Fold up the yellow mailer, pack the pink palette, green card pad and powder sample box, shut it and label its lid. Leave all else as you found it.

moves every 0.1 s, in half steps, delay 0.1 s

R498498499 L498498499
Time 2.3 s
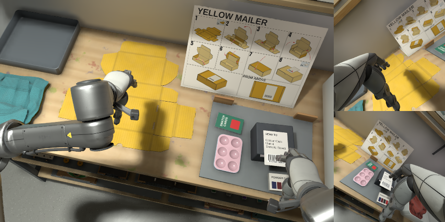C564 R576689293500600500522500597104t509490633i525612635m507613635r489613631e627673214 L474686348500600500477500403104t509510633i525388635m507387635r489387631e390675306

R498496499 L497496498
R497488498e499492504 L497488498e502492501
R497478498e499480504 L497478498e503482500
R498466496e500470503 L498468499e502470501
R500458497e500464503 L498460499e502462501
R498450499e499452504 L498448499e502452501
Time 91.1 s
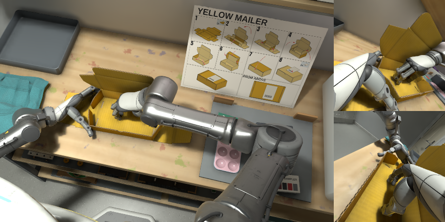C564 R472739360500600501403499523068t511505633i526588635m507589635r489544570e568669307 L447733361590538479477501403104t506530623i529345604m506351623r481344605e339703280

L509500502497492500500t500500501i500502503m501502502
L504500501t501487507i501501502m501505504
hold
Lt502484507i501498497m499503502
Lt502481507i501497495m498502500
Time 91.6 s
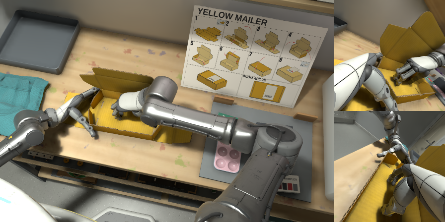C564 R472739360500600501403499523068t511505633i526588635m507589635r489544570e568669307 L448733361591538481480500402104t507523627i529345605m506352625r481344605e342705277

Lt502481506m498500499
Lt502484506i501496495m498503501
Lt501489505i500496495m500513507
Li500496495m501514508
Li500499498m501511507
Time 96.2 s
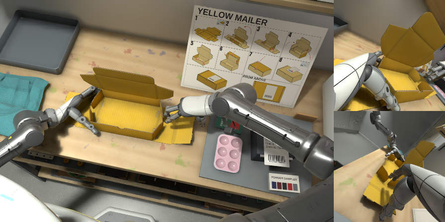C564 R520727350487599502403487519102t509492634i526610636m507610636r489544571e597647281 L447734361591538482481500402104t508515631i529342600m506356626r481344605e342705276

hold
hold
hold
R497522500e494510508
R494544501e488524513
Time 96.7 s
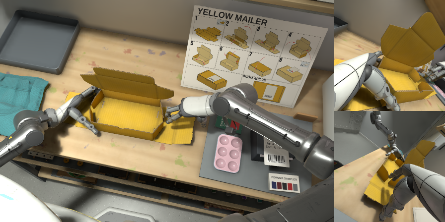C564 R520729350488599502402488519102t509492634i526610636m507610636r489544571e596647281 L447733361591538482481500402104t508515631i529342600m505356626r481344605e342705276

R488546503502500501500
R480532503500500503500
R472516504502500504500
R466504505502500507500
R466500505502500507500
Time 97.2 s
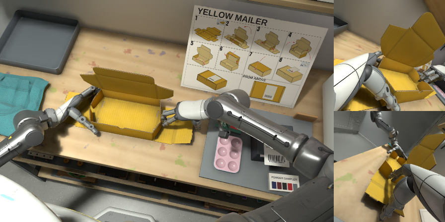C564 R516736351485599503403485518101t509492634i526609636m507610636r489544571e594653283 L447733361591538482481500402104t508515631i529342600m505356626r481344605e342705276

R473494502501500506500
R480494500i500503499m500502499
R487496500500500503500i500504499m500503499
Rt501508502i500505498
Rt501509503i500505498m500504499
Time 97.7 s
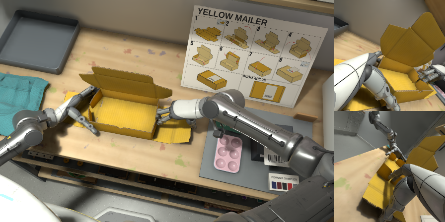C564 R512736352482598503403481518104t508486632i526608636m507608635r489544571e592655284 L446733361591538482481500402104t508515631i529342600m505356626r481344605e342705276

Rt501510503i500505498m499505499
Rt501511503i500505498
R494498498500500500500t501507502i500503499m499499500
R493492500499500494500t501504501i500499499m500494500
R492486504498500489500i500496499m500491500
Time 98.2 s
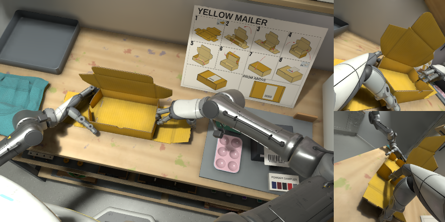C564 R511735352482598503403482518104t508487632i525607636m507608635r489544571e592655284 L446733361591538482481500402104t508515631i529342600m505356626r481344605e342705276

R490486503498500489500t500503501i501494499m500489500
R487488500499498492500m499489500 L505500496500500500500
R486490499499500492500i500495499m500489500
R487492500499500494500i500493499m500490500 L502500497
R487496500500500497500i500491499m500490500
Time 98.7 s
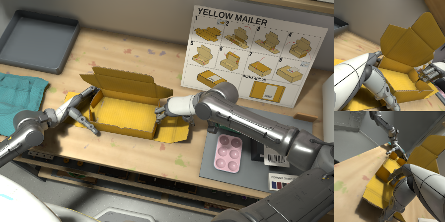C564 R509733353491600502402491518090t508486632i526595635m507589635r489544571e591652289 L447733361591538483481500402104t508515631i529342600m505356626r481344605e342706276

R487498500i500491500m500495500
R487500500i500491500m500495500
R488504499
R490504500i500495500m500498500e494500511
R491504498t501517504m500497499
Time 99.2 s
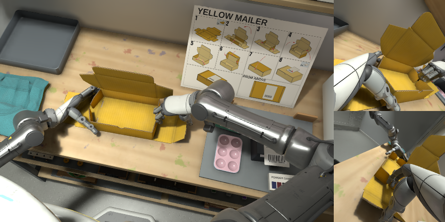C564 R507732354492600502402491518081t508484631i525583635m507580635r489544571e590652290 L447733361591538483481500402104t508515631i529342600m505356626r481344605e342705276

R490500500498500496500t501517504m500499500r500500498
R488498499498500493500t501515504
R486494499497500490500t500512503r500500498
R483492500498500486500t500510502
R483490500496500479500t500508502
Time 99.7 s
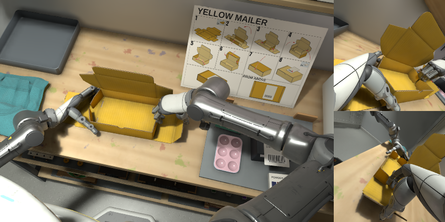C564 R506731354498600501402498518067t509494634i525579635m507576634r489544569e589651293 L447733361591538483481500402104t508515631i529342600m505356626r481344605e342706276

R483488500494500475500t500509501i500499500m500499500r500500499
R484488498495500474500t500509501
R484488498496500472500t500509500i500499500m500499500
R486488499496500472500t500509500i500499500m499498500r500501499
R487488500496500475500t500509500i500499500m499496500
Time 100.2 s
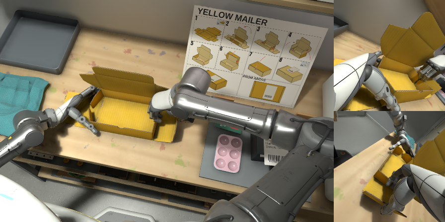C564 R503728354523597496404523518053t511505635i525574634m507574634r489544568e583648304 L447733361591538482481500402104t508515631i529342600m505356626r481344605e342706276

R486488499496500479500t500510500i500498500m500495499r500500499
R486490499496500485500t500511499i500496499m500494499r500500499
R491492498499500492500t500512499i500494499m500494499
R498496499t500515498i500490499m500491499r500500499
Rt501507500i501511502m500514503r500499505
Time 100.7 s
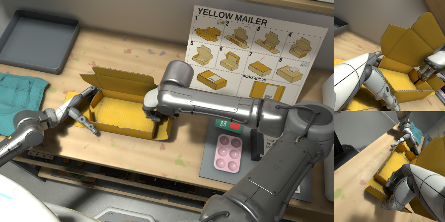C564 R501726354534594494408534517030t513519634i525566633m506564633r489544566e578646309 L447734361591538482481500402104t508515631i529342600m505356626r481344605e342706276

Rt501504500i501514502m500516503
hold
Ri500507501m500504500
Ri500508501m500503500
R498498499i501509501m500504500 L501498498
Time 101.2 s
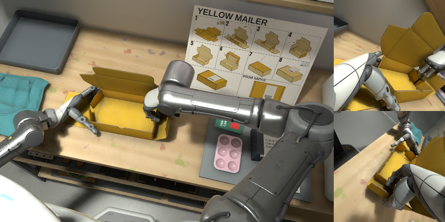C564 R502726354534594494408534517038t514522634i525575635m507578635r489543571e579646309 L447733361591538482481500402104t508515631i529342600m505356626r481344605e342706276

Ri501510501
R498500499i501510501 L501498498
R498500499t500500499i501510501
Ri501511501
Rt500499500i501511501
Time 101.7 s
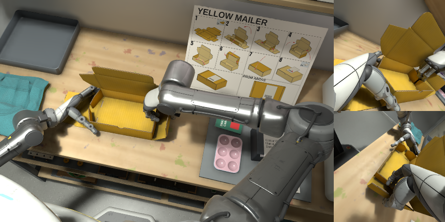C564 R502726355534594494408534517040t514523633i525577635m507581635r489543571e579646309 L447733361591538482481500402104t508515631i529342600m505356626r481344605e342705276

R496502502i501512501m501502501 L505500496
R493504502 L507500498
Ri501513501
Ri501514501
Ri501516501m500503501
Rm499503501
R490496503501502506500t500499500i501517501
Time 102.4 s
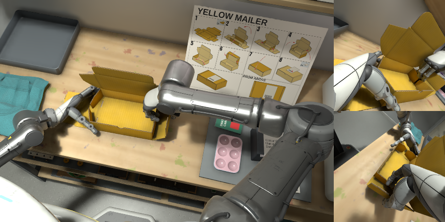C564 R502726355534594494407534517040t514521634i526576635m507580635r489543571e578646309 L447733361591538482481500402104t508515631i529342600m505356626r481344605e342705276

R474480505503502520500t500499500i501518501
R461466506506502532500t500501500i500511500
R454460505508500536500i500504500 L506500495
R448466506508500539500t502512500i500498500m500499500
R441474508508500539500t503520500i500489500 Li500504505
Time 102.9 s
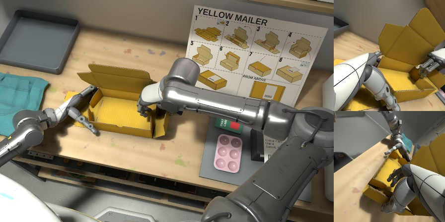C564 R495721357516599497403516519066t511505634i526593636m507582636r489543571e581647306 L446733362591538483481500402104t508516631i529342600m504354625r481344605e342705276

R440484507507500540500t505529500i499488500 Lt501490503i501508509
R442494507509498542500t506537499 Li503509510
R449500504508498536500t508546498 Li507510511m502512508
R459502504506498522500t509554496m500499499 Li509508509
R473504502t509552493
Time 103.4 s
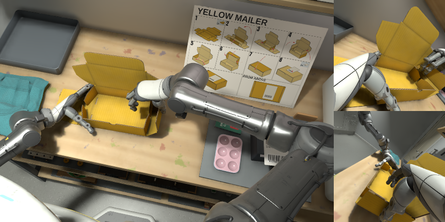C564 R483717358482598503404482519056t512509635i525581636m506581636r489543571e582655300 L445734362592537485484500401104t508517630i528345604m503349621r481344605e343706274

Rt508542491
Rt508543490
Rt508542491
Rr500498500
hold
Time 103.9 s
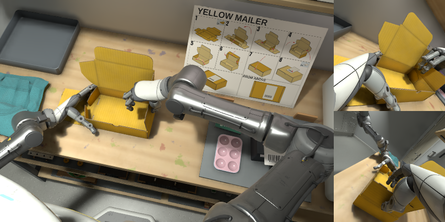C564 R483718359483598504403483519053t512511634i525581636m506580635r489545571e582655301 L445734362591537485484499401104t508516630i530344604m504349621r481344605e343706274

R493498500t508541490r500497500
R505500496
R516500495501500506500
R522500494r500497501
R524500495498502503500t506534491r500497502
R525502494t506530492
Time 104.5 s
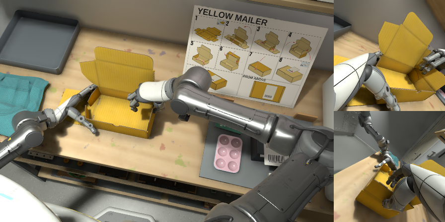C564 R488719358483598504403482519042t514522633i525581636m506580635r489544570e586653297 L446734362591537484483499401104t508516630i530345604m504349621r481344605e343706274

R526502495499502502500r500498503
R526500495t504522494
R532498494500500500500t503516496
R540500490498500499500t502511497
R547500488497500498500t501506499e518478483 Li495498498
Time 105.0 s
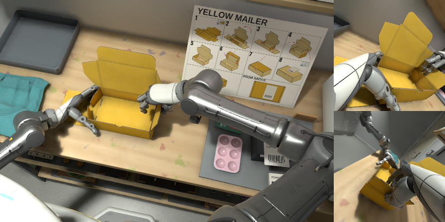C564 R495719357484599504403483520027t517537631i525581636m506580635r489542573e589652293 L447734361591538483482499402104t508516630i532347606m506352623r481344605e343706275

R548500489497500498500t500499500 Lt501489504i491496496m500510506
R539500492498502496500t499494502 Li491496495
R519500494t498491502 Li495499498m501511507
R505498496t498489502r500501500 Li502501501
Rt498489502 Li505502502m502512507
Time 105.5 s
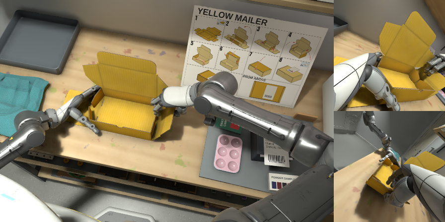C564 R505720355487599503403486521031t516534632i525581636m506580635r489541573e593647289 L448734361591538482481500402104t508513632i523343602m505352623r481344605e343706276

Rt498490502r499501499
Rt499493501r499501499
Rr500501498
Rr500501498
hold
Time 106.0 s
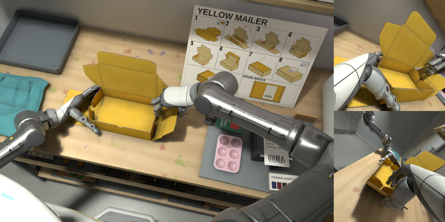C564 R505720355487599503403486521043t514522634i525581636m506580635r489543572e593647289 L448734361591538482481500402104t508513632i528345604m505352623r481344605e343706276

R500494493510502497500
R504488485524504495500
R506484479535506494500r501500501
R506484479538506493500
R507484488539506492500
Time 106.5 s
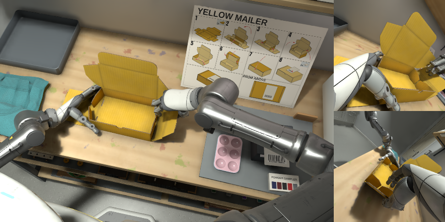C564 R506718354490598517403486521043t514521634i525581636m506580635r489544571e596648283 L448734361591538482481500402104t508513632i528345604m506353624r481344605e343706276

R507486498539506492500
R509490504539506492500
R508492509539506492500
R510494520529504494500
R514494535515502496500
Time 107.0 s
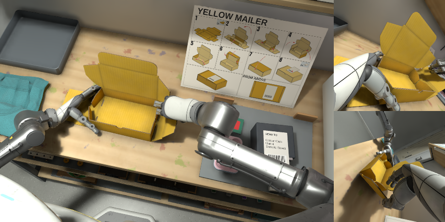C564 R509714355499586551403486521043t514521634i525581636m506580635r490544571e596662266 L448734361591538482481500402104t508513632i528345604m506353624r481344605e343706276

R516496549
R515496554
R513496550
R510496540m500500501
R509498534 Lt501494502i501500501
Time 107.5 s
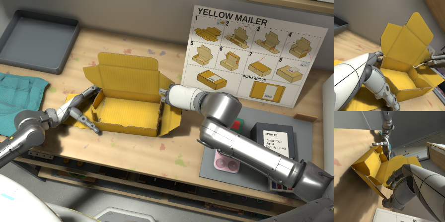C564 R513713368500584554403486521044t514521634i525581636m507580635r490544571e595659274 L448734361591538482481500402104t509509633i528345604m507359628r481344605e343706276

R510496533 Lt501493502m501506503
R508498526 Lt501492502m501506503
Lt501493502m501505503
R500498500 Lt501494501m501505502
Lt501494501
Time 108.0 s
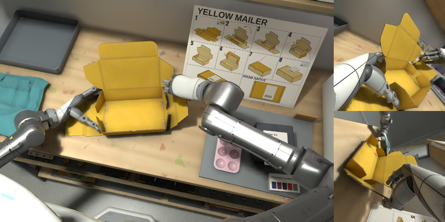C564 R514713374500584554403486521044t514521634i525581636m507580636r490544571e595656278 L448734361591538482481500402104t510501636i529345605m507366632r481344605e343706276

Lt501494501
Lt501494501
Lt501494501
Lt501493501
Lt501493501
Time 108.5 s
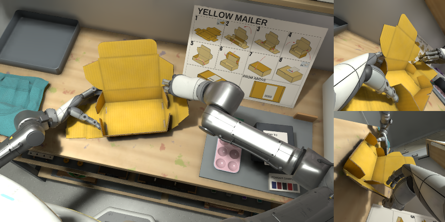C564 R514713374500584554403486521044t514521634i525581636m507580636r490544571e595656278 L448734361591538482481500402104t511493637i529345605m508369632r481344605e343706276

Lt501494501
Lt501494501
hold
hold
Lt500498500
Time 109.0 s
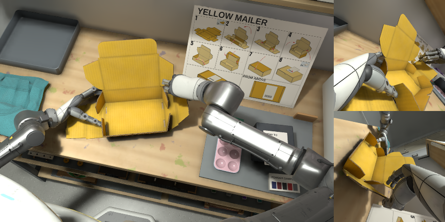C564 R514713374500584554403486521044t514521634i525581636m507580636r490544571e595656278 L448734361591538482481500402104t512485638i529345605m508369632r481344605e343706276

Lt500502500m500494498
Lt498513498m499487494
Lt497522496m499487494
Lt497520496m499488493
Lm500488492
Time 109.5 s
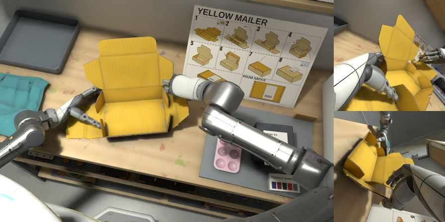C564 R514713374500584554403486521044t514521634i525581636m507580636r490544571e595656278 L448734361591538482481500402104t510501635i529345605m507356626r481344605e343706276

Lm500488491
Lt500501499m500491493
Lm500494495
Lm500496497
Lm500496497
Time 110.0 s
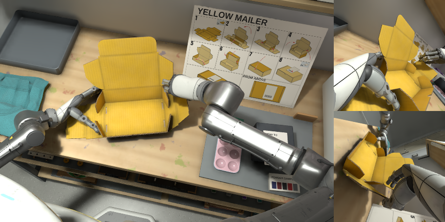C564 R514713374500584554403486521044t514521634i525581636m507580636r490544571e595656278 L448734361591538482481500402104t509508633i529345605m507340615r481344605e343706276

Lm500497497
Lt500501500m500497497
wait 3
Lt500499500
L497498498
hold
Lt500501500
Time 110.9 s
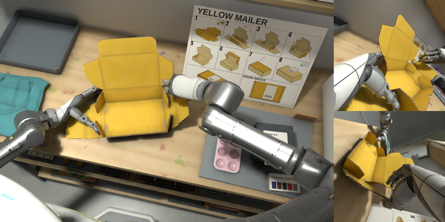C564 R515713374500584554403486521044t514521634i525581636m507580636r490544571e595656278 L447734361591538482481500402104t509508633i529345605m507335611r481344605e342706276

Lt499505498
hold
R498500496497498500500t500503500i500496500m500497500 L493496500500498500500t500502500
R500502493488488506500t501505500i500494499m500494499 L477490500500492500500t500501500
R503504490480482510500i500493499m500494499 L462486501501486498500t499504499m499500500
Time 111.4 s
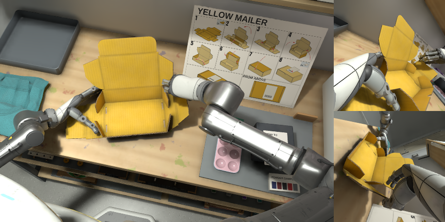C564 R514714374499585553403486520040t514522634i525578636m507578636r490544571e595652280 L446733361591538483482500402104t509512632i529345605m507335611r481344605e342706274

R509504492479482512500t501504500i500494500m500495500 L459486502501484498500t499510496
R510506493479484512500t501504500m500496500e493412552 L462488501500484500500t498513494m498499500
R510504493477484510500t501504500i500496500m500496500e490472530 L474492501500488500500t499511495
R504502488475480514500t501504500i500495500m500495500e487524518 Lt499509495m499500500
R504502488474478515500t501504500i500495500m500495500 L498498499t499506496m500498497
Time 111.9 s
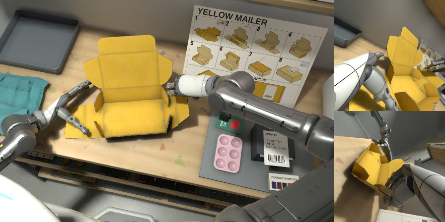C564 R516716371483592535403479508026t515528634i525570635m507570635r490544571e595638289 L438731362592538494494500400104t507526626i529345605m505334610r481344605e343707264

R503506490474476515500t501504500i500495500m500495500 Lt500504497m500497496
R503508490475476514500t501504500i500495500m500495500 Lt500502499m500497496
R503506490475478514500t501505500i500495500m500495500 Lt500502499m500497496
R503508490473478512500t501505500i500495500m500495500 Lm500497496
R504508491473478512500t501505500i500494500m500495500 Lt500501500m500497496
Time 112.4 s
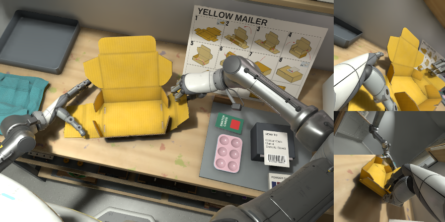C564 R517718368466594510406467495011t516535634i525562636m507562635r490544571e589648295 L438731362593538495494500400104t506532623i529345605m505334611r481344605e343707264

R503506492482484511500t501505500i500494500m500495500 Lm500497496
Rt501505500m500495500 Lm500497496
R498498496497498500500t501505500
Rt501506498i499496498m500498498r500500499
Rt501515494i498492496m500495496r500500497
